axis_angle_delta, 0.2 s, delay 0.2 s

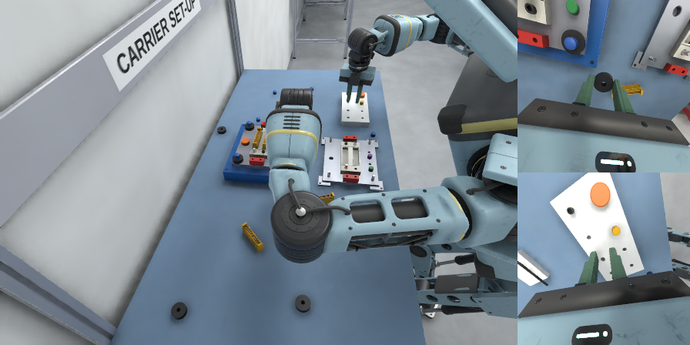R 503 -243 61, 0 0 -100, -99 -16 0, 21. L 488 203 89, 0 0 -100, -91 -41 -1, 33. Base. Camera 196 707 670, 46 -53 -71, -81 -58 -9

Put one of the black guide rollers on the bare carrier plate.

right position: 4.1 -6.3 -0.4; rotation: 0.00 -0.02 1.00 22.6
left position: -3.6 -9.0 0.0; rotation: -0.66 0.69 -0.30 0.3; gripper: 2.3
